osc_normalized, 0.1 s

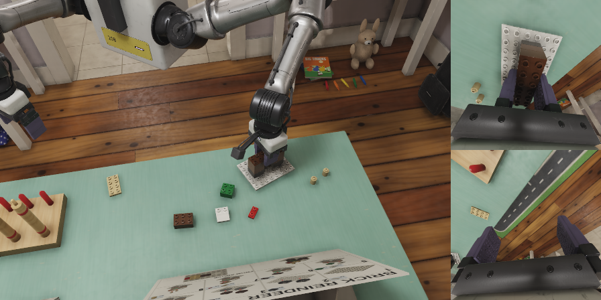R 542 94 195, 0 0 -100, 0 -100 0, 94. L 248 610 64, 0 0 -100, -46 -89 0, 30. Base. Camera 775 846 805, -51 -36 -78, -52 85 -5

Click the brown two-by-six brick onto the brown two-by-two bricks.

[0.000, 0.000, 0.000, 0.000, 0.000, 0.000, -1.00, 0.000, -0.001, -0.007, 0.007, -0.001, 0.000, 1.00, 0.000, 0.000, 0.000]
